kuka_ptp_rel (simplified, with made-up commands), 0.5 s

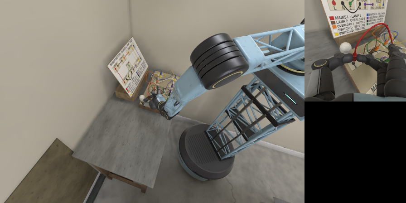R joints -11 83 -18 104 -107 45 -87, 630 -296 935, 24 -84 -49, -92 -35 15, 6, tips 0 -17 157, 30 101 174, 0 12 160, -30 94 176. Torso joints 846. Base. Camera 820 333 1732, -20 -58 -79, -96 26 6

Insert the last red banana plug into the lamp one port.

PTP_REL {A1 -0.39, A2 4.88, A3 -1.14, A4 -1.75, A5 -5.76, A6 2.53, A7 7.13}
GRIP(0.0)
SET_thumb({thumb_x 0.0, thumb_y -2.3, thumb_z 2.1})
SET_middle({middle_x 0.0, middle_y 4.0, middle_z 2.3})
SET_ring({ring_x 0.0, ring_y -0.4, ring_z 1.0})
SET_torso({t1 4.7})
